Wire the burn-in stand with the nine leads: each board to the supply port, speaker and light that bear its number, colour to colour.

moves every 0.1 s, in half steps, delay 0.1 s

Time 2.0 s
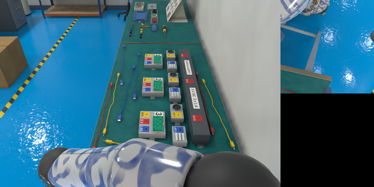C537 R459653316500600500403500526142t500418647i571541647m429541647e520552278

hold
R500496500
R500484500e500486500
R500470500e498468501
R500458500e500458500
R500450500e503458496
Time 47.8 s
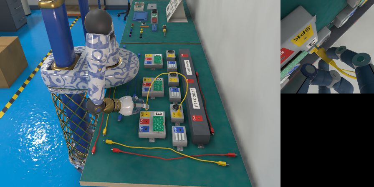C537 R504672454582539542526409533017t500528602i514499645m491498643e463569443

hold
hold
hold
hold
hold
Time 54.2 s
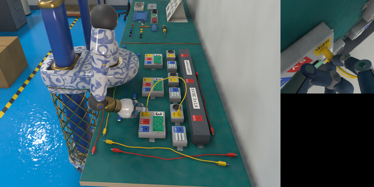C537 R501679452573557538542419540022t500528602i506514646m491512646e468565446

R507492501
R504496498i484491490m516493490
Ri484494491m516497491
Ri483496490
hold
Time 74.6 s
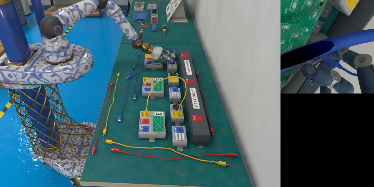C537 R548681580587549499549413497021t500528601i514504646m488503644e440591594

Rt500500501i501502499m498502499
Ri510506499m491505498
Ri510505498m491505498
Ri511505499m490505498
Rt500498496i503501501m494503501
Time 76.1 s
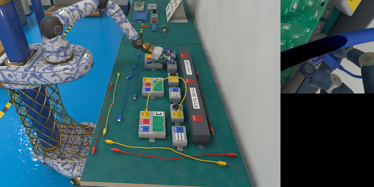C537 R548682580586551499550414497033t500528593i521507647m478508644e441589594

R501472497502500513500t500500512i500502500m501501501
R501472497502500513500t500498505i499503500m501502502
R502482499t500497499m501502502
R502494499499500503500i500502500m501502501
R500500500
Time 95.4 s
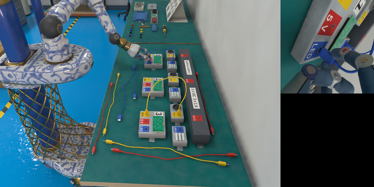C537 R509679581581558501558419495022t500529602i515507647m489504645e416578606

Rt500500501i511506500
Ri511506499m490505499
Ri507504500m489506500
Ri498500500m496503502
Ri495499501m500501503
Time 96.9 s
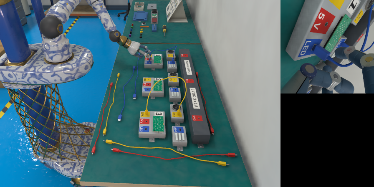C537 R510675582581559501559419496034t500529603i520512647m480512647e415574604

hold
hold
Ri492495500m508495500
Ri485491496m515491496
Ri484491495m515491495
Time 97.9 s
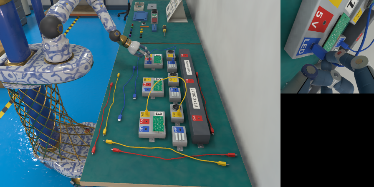C537 R510675582581559501559419496013t500529603i507501644m492502645e415574604

Rt500499499i484496491
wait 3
R498510501
R498516501
R499520498
R498520496
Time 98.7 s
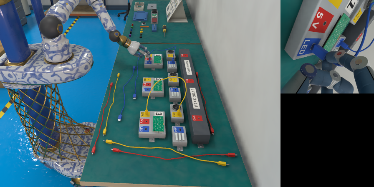C537 R510675582581558501558419495013t500528602i507503645m492505646e415575605

R496520497t500501501i485491490
R496522497t500500499
R495530498i485489489
R495536498t500500499
R496534500i485485489
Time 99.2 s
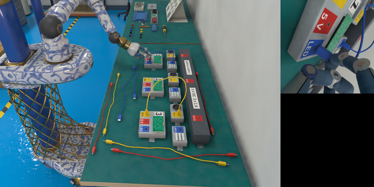C537 R509677581582557501557418495021t500528601i506512646m492512647e415577606

Rt500500501
hold
hold
hold
R495526503
R488530503
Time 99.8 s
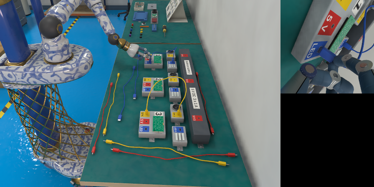C537 R508679581583556501556418495027t500528602i506518646m492517647e414579607

R488534503
R488536503
hold
hold
hold
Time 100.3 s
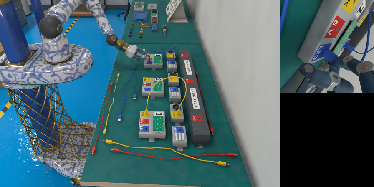C537 R506680582583556501556417495031t500528602i505521646m491520648e413581608

hold
hold
R507514501
R509502500
R509498500
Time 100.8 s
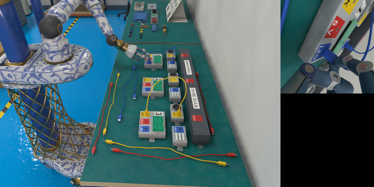C537 R506679582583556501556417495026t500528602i505517646m491516648e413579607

R504498498
R500502500
Ri486489490m517488489
Rm517490489
Ri485490490
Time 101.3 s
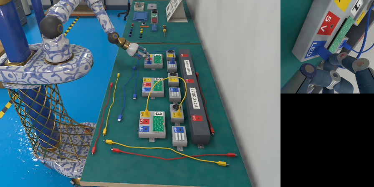C537 R508678582582558501558418495017t500528602i505509645m491508647e414577606

Ri501499498m500500498
Rt500500499i510505499m490505499
hold
Ri510504499m489503499
Rt500500501i510505501m491503501
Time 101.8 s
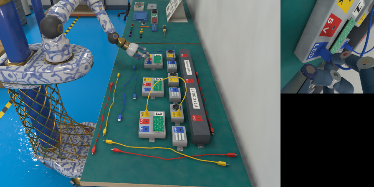C537 R507679582581559501559419496028t500528601i513513644m483512646e414577606

Ri506501502m497500501
Ri503498502m501499501
hold
Ri500497501
Rm501499500
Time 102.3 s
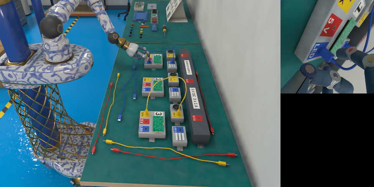C537 R507679582581559501559419496033t500528602i520512646m480512647e414577606

hold
hold
R491490500
R478480500
R458462500
R445446500504502500500e443444492
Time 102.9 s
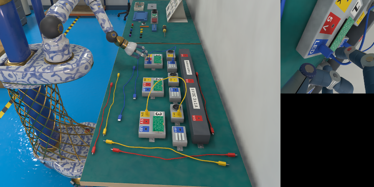C537 R502674582581559501559419496033t500528602i520512647m481512647e410571605

R446444503523510507500
R459452506544518513500
R477462513553522519500
R490468520557524522500
R499476525555526523500
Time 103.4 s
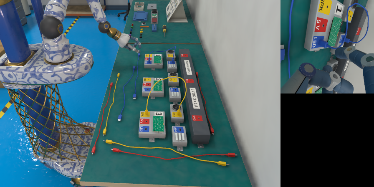C537 R492662585574566513564436458033t500528602i520512647m481512647e411548587

R504486531554526525500
R505494533553526528500
R504500531552528531500
R502502532550530532500e545488437
R504506531548530532500e547494440
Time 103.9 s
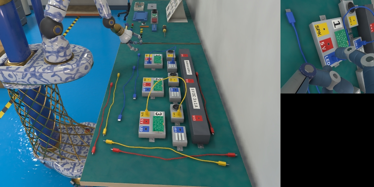C537 R492660593562573527560478423033t500528602i520512647m481512647e421540571

R503510530546530536500e555502434
R504514527545530539500e559508428
R503520525543530539500
R501524522541532540500
R502528519538532544500
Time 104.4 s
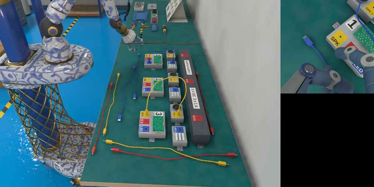C537 R492665601545578543529533410033t500528602i520512647m481512647e438543551

R503532516537532545500
R504536514535532545500
R503540516533532546500
R504542518529530542500
R504542518522524536500
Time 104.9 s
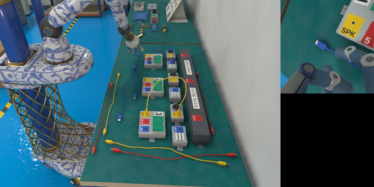C537 R493675606527578556483561423033t500528602i520512647m481512647e456559530

R502536514513512523500
R501528511
R499516507
R500506504
hold
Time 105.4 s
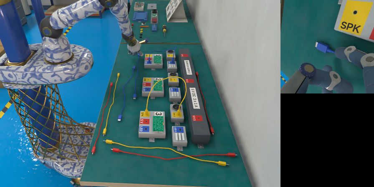C537 R493681609522578559473563427033t500528602i520512647m481512647e461568527

hold
R502504514500504500500
R505510529500506500500
R505514533500504500500
R505514529500504500500
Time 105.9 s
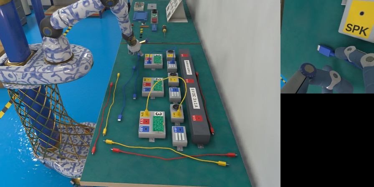C537 R494683614523578558471563428033t500528602i520512647m481512647e462569532

R505516524
R503518521499502498500
R501520511
R500518504
R500512500
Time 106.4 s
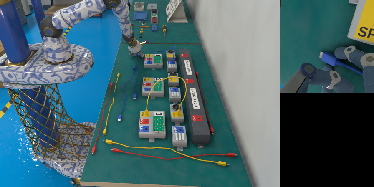C537 R494688618525578558470563428031t500528602i520510646m481509646e463573538

Ri500503501m499503501
Ri501506502m498507502
Ri502509504m497510503
Ri488499501m511501501
Ri486497498m515496497
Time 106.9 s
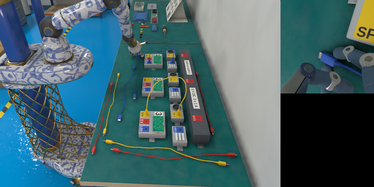C537 R495688618525577558470563429029t500528602i517509647m482509646e463573538

Ri484497497
Ri480496492m511499497
Ri480497491
hold
Ri483499492m513502496
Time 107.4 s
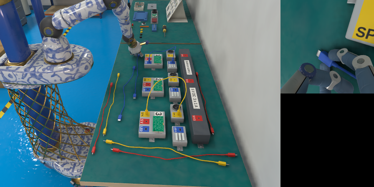C537 R495689618525578558470563428021t500528602i511505646m484504647e463573538

hold
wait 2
Ri484492489m519494490
Ri483492489m521493489
Rm521494489
Ri483497491m520497490
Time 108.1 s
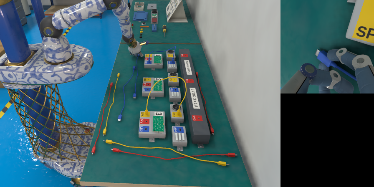C537 R495689618525578558470563428020t500528602i511501645m484501646e463573539

Rm519499491
Rm518498491
Rt500500499
hold
hold
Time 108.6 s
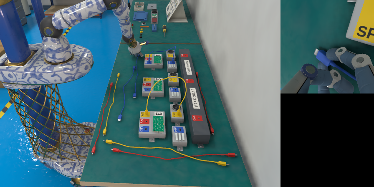C537 R494689618525578558470563428020t500528602i512501645m485500645e463573539

hold
R500486500
R500470500
R502442495
R504416489
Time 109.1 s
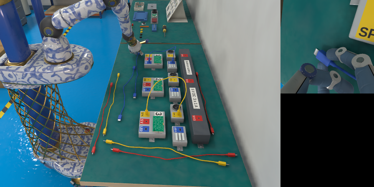C537 R495682618525578558470563428020t500528601i512501645m485500645e461568537

R505398478497496493500
R507390468493492486500
R510396451492490477500
R517408432490488474500
R519426414486486471500
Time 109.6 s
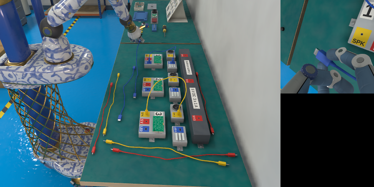C537 R497657609532577555482562424020t500528601i511501645m485499645e449550530

R522444401485484467500
R524458396484484466500e449466449
R524466391481484465500e448470456
R522468392478484464500
R524472391477486465500
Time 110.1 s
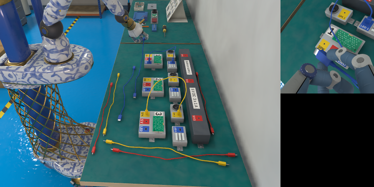C537 R504643578550572548516548413020t500528601i511501645m485499645e431537514

R525476393475486465500
R525478393473484466500
R524478391471484467500
R524480391471486467500
R524480391469486468500
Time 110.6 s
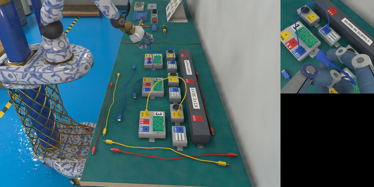C537 R512636548566564540539516409020t500528601i511501645m485499645e421533506

R524482391468488469500e486494493
R525482389467488472500e490498494
R526484391466488474500e492502484
R525484389463490478500
R525484389464490480500
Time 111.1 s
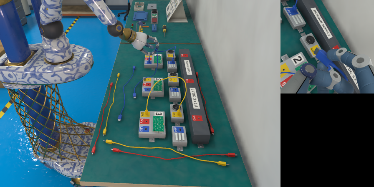C537 R519631517577556529549475416020t500528601i511502645m485499645e418534502

R525486389463490482500
R526488386462490485500
R526488386463490487500
R528488385464490488500
R528492385463490493500
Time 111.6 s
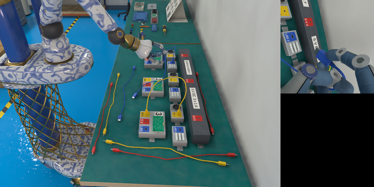C537 R526628489582553520551445434020t500528601i511502645m485498645e419537495

R527494383464492495500
R527496383466492494500
R525500384467492496500
R527508383468492498500
R528514385469494499500
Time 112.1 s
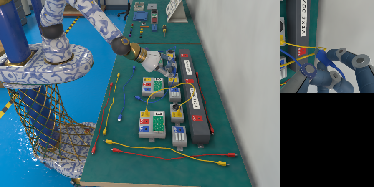C537 R533628457583554510553425461020t500528601i511502645m485498645e424545486

R527528388471494500500
R525544398476494500500e532574456
R519574427478494500500e524578453
R511600457480496500500e518576458
R505616482e511576462
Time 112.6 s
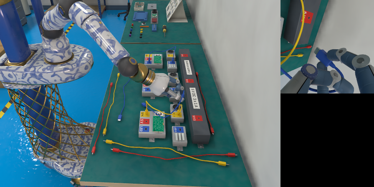C537 R539645430582557502556419485020t500528601i511502645m485498645e434568473

R503620496497502499500e507578463
R501612502
R499594503
R500566504
R499540503
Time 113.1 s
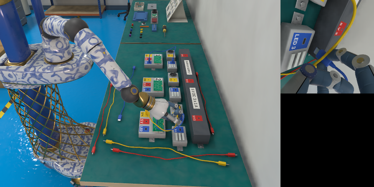C537 R540670430583556501556418486020t500528601i511502645m485498645e436584467

R500518500
R500504500
hold
hold
hold
hold
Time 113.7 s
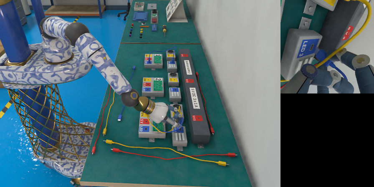C537 R540674430583556501556418486020t500528601i511502645m485498645e436588466

R502500499492494497500
R503500501485486496500
R502500499482484495500
R500500500484486494500
R500500500
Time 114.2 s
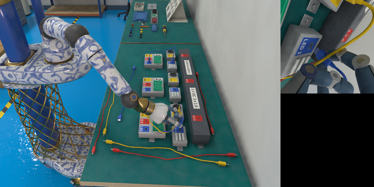C537 R540674430584554503554416500020t500528601i511502645m485498645e435590465

R500500500497498499500
hold
R500498500
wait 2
R500504500501502502500
R500510500
